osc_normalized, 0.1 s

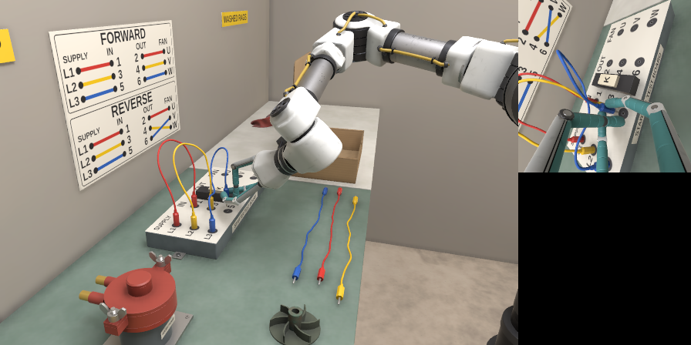R 635 -160 96, 75 -32 -58, -56 16 -81, 20, tips 0 28 181, 10 1 198, -11 1 198. Base. Camera 313 638 514, 27 -88 -40, -96 -29 0

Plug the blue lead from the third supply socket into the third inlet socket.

[-0.009, 0.002, -0.025, -0.024, -0.009, -0.002, 0.94, 0.000, 0.000, 0.000, 0.000, 0.000, 0.000, 0.000, 0.000, 0.000, 0.000, 0.000, 0.000]
